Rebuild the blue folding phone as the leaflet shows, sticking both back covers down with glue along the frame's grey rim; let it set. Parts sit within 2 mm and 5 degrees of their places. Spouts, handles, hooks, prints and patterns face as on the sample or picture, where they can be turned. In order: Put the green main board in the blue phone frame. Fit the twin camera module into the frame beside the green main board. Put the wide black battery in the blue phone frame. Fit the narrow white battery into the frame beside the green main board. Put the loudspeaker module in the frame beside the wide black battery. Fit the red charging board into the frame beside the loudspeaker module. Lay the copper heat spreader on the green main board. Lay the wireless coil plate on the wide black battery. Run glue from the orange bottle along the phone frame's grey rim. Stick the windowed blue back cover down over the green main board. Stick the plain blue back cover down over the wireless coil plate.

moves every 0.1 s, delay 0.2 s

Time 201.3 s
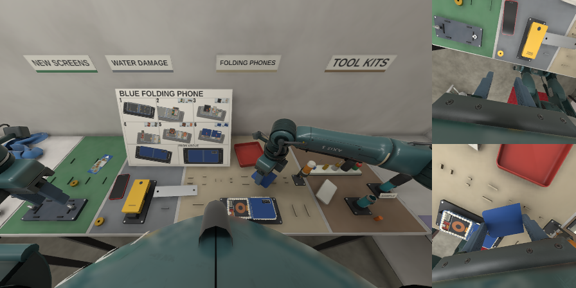C546 R545620318501600500577499563076e611557284 L404585283500600500600500500046e366545220 E500546

R466503467500528500500
R468506468500527500500
R471511471499525501500
R475515475499521501500
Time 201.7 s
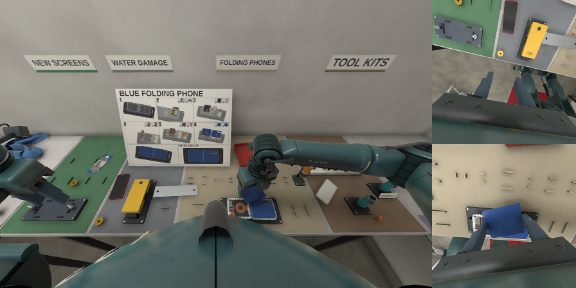C546 R530621304502600501596498526076e604562289 L404585283500600500600500500046e366545220 E500546

R484519484500514500500
R493519493500506500500
R498512498
hold
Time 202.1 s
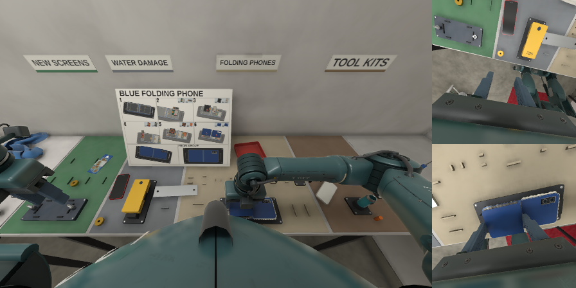C546 R521628295501600500600499501076e596571291 L404585283500600500600500500046e366545220 E500546

hold
hold
R500501502500501500500
R500502502
R499502501500501500500
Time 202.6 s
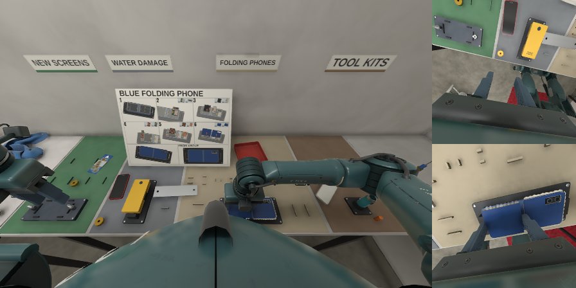C546 R521630295501600500600499500076e595572291 L404585283500600500600500500046e366545220 E500546

hold
R500500500
hold
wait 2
R500502500
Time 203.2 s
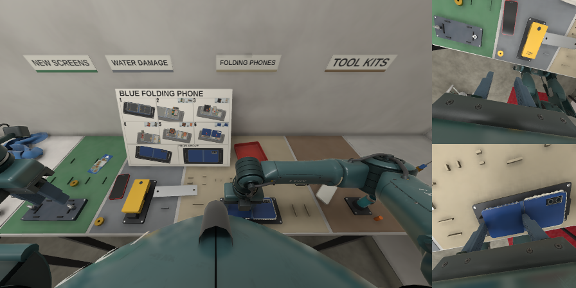C546 R521630296501600500600499499076e595573291 L404585283500600500600500500046e366545220 E500546

hold
R500503500
hold
R500502500
R500503500
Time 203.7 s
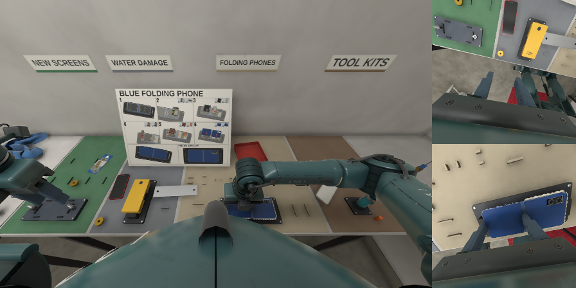C546 R521631296501600500600499499076e595573290 L404585283500600500600500500046e366545220 E500546

R500500500
hold
hold
hold
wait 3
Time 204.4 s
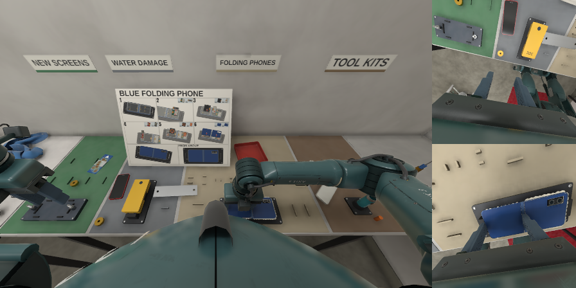C546 R521631296501600500600499499076e595573290 L404585283500600500600500500046e366545220 E500546

R500499499
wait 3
R500500500500500500510
R500500500500500500506
hold
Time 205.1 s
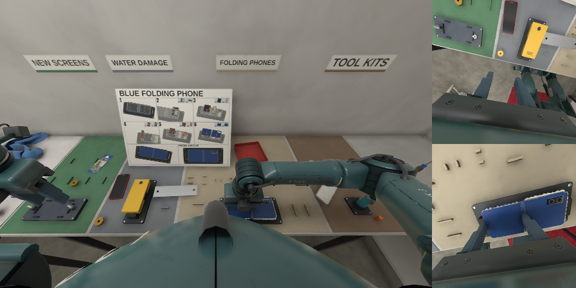C546 R521631296501600500600499499076e595573290 L404585283500600500600500500046e366545220 E500546

hold
R500499500
R500496500
R500496500
R500498500
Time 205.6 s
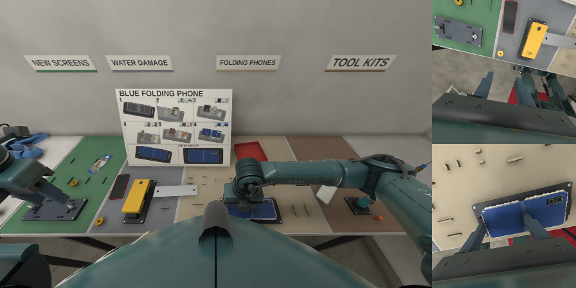C546 R521631296501600500600499499082e595573290 L404585283500600500600500500046e366545220 E500546

hold
hold
R500501500500500500460
R500502500500500500460
R500502500500500500460
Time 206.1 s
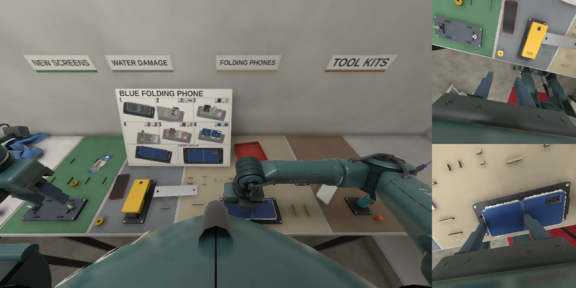C546 R521630296501600500600499499082e595573291 L404585283500600500600500500046e366545220 E500546

hold
R500500500
hold
hold
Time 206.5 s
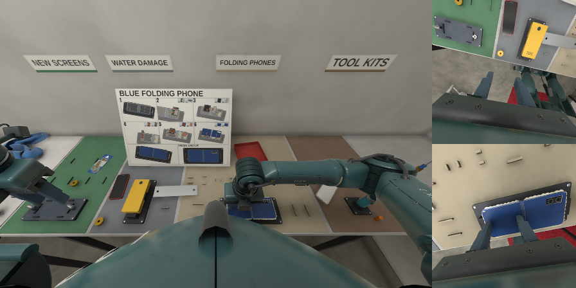C546 R521630296501600500600499499048e595573291 L404585283500600500600500500046e366545220 E500546

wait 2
R500501500
R500502500
R500503500
R500503500
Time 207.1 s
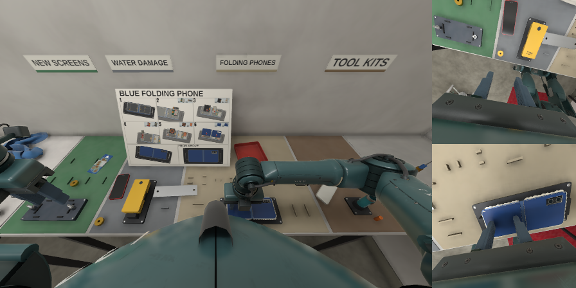C546 R521631296501600500600499499040e595573291 L404585283500600500600500500046e366545220 E500546

hold
R500500500
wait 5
R500501500
R500502500
hold
hold
hold
R502502501
R503502502
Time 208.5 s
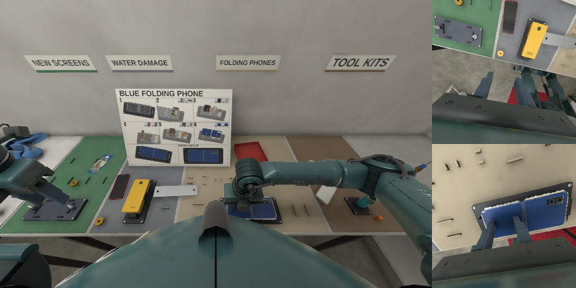C546 R521631296501600500600499499040e595573291 L404585284500600500600500500046e366545220 E500546

R503502503
hold
R501502501
R499502499
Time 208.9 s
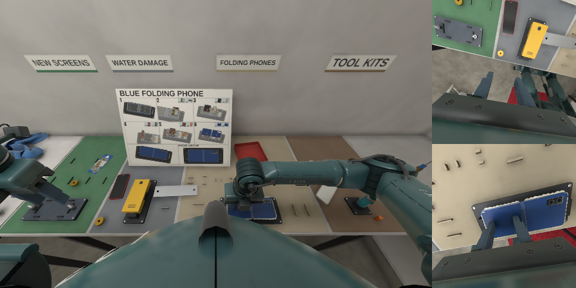C546 R521631296501600499600499499040e595573290 L404585284500600500600500500046e366545220 E500546

R498502497
R497502497
R497502499
R498502502
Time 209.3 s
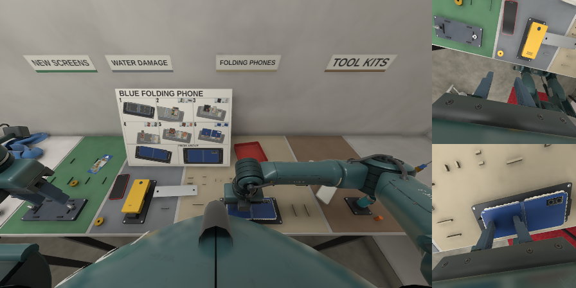C546 R521631296501600500600499499040e595573290 L404585283500600500600500500046e366545220 E500546

R499502501
R501502500
R503502498
R503502497
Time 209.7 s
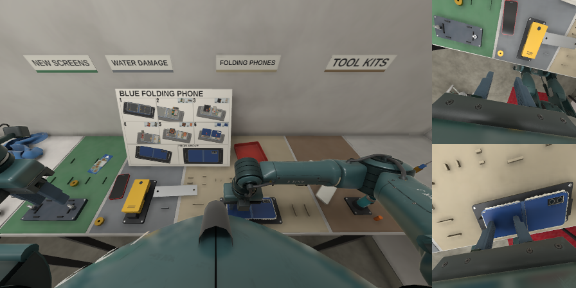C546 R521631296501600500600499499040e594573291 L404585284500600500600500500046e366545220 E500546

R502502498
R500502500
hold
hold
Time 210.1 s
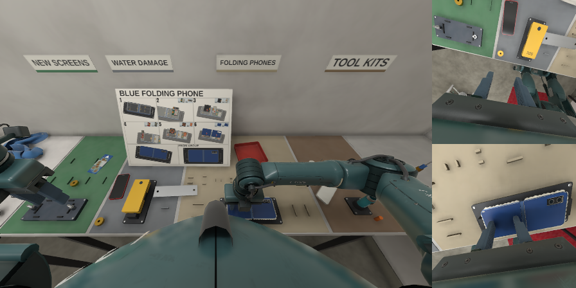C546 R521631296501600500600499499040e595573290 L404585283500600500600500500046e366545220 E500546

R500497500
R500492500
R500485500
R500482500
R500488501
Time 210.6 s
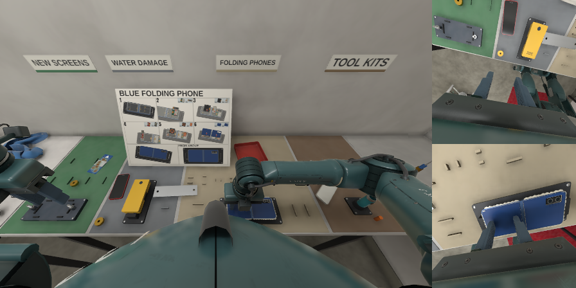C546 R521630295501600500600499499040e595573291 L404585283500600500600500500046e366545220 E500546

R500496500
hold
hold
R499487500500500500520
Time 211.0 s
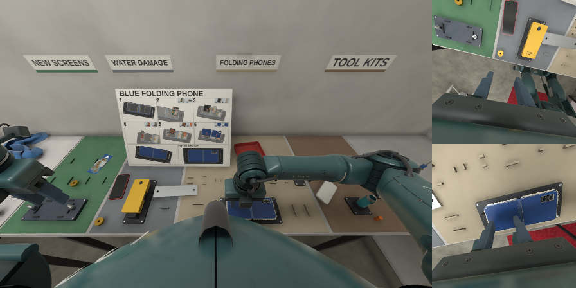C546 R521625296501600500600499499040e595571292 L404585283500600500600500500046e366545220 E500546

R499473500
R500461501
R501457500
R501462500
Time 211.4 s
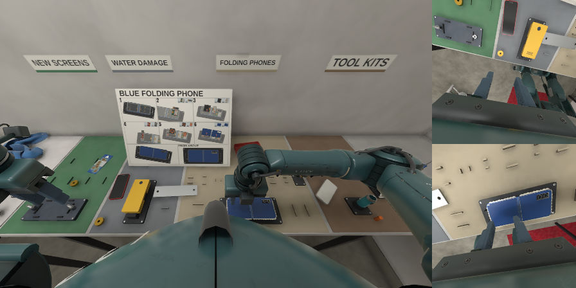C546 R521617296501600500600499499040e595569293 L404585283500600500600500500046e366545220 E500546

R500473500e498480508
R500486500e499483506
hold
R500500500
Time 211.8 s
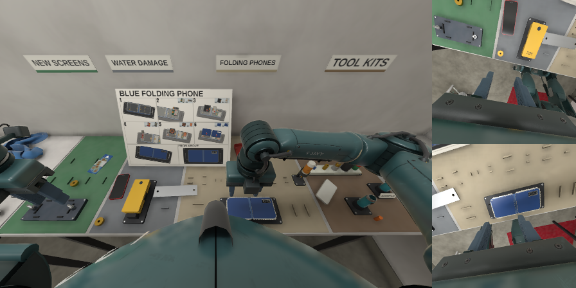C546 R521603296501600500600499499060e594561296 L404585283500600500600500500046e366545220 E500546

hold
hold
hold
hold
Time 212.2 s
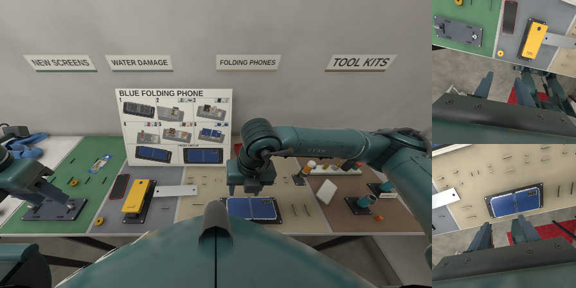C546 R521602296501600500600499499060e594558297 L404585283500600500600500500046e366545220 E500546

hold
hold
hold
hold
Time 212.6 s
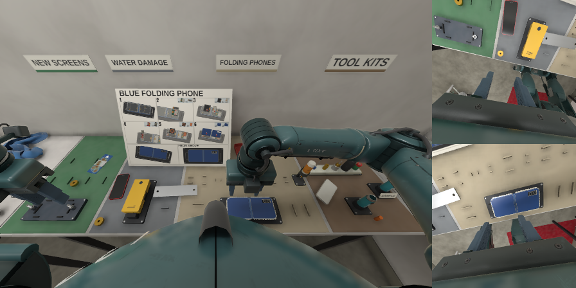C546 R521602296501600500600499499060e594558297 L404585283500600500600500500046e366545220 E500546

hold
hold
hold
hold
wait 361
done
